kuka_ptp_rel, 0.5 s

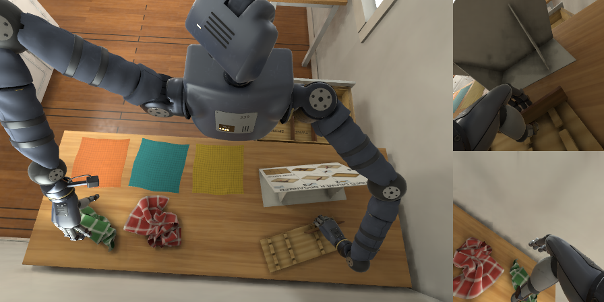R joints -3 142 -34 123 -24 4 154, 416 -448 498, 0 0 -100, 100 0 0, 96, tips 15 -12 123, 21 106 124, 4 106 125, -13 107 122, -28 104 102. L joints 72 49 -118 55 119 -84 -162, 424 443 191, 0 0 -100, 94 33 0, 36, tips 15 -21 124, 21 -72 125, 4 -72 125, -12 -73 122, -28 -75 109. Torso joints 879. Base. Camera 402 -22 1202, -30 0 -95, -5 100 1

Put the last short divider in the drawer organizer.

R: PTP_REL {A1 0.07, A2 0.01, A3 -0.05, A4 0.05, A5 -0.01, A6 -0.01, A7 -0.01}
L: GRIP(21.6)
L: SET_thumb({thumb_x 0.0, thumb_y -6.8, thumb_z 0.0})
L: SET_index({index_x 0.0, index_y 8.5, index_z -0.1})
L: SET_middle({middle_x 0.0, middle_y 8.7, middle_z 0.0})
L: SET_ring({ring_x 0.0, ring_y 10.6, ring_z 0.0})
L: SET_little({little_x -0.2, little_y 9.5, little_z -0.1})
